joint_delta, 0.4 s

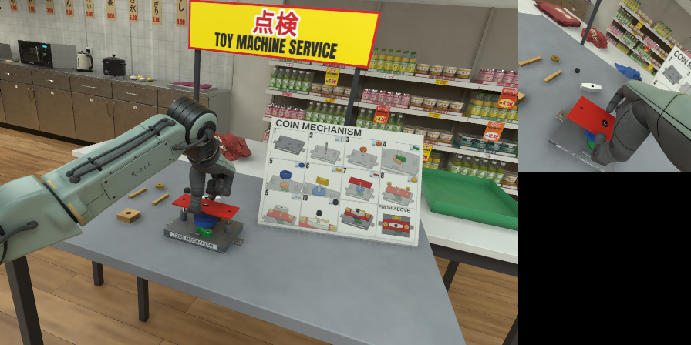R joints 38 -5 119 16 -80 -20, 469 -208 75, 2 4 -100, 97 -26 1, 31, tips 21 22 132, 21 91 133, 8 54 76, -14 52 68. Torso joints 773. Base. Camera -176 -342 419, 94 2 -35, 6 -99 10

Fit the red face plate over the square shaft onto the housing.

R498495487500518496485t500510498i501491498m500500500r500500500 B500500500
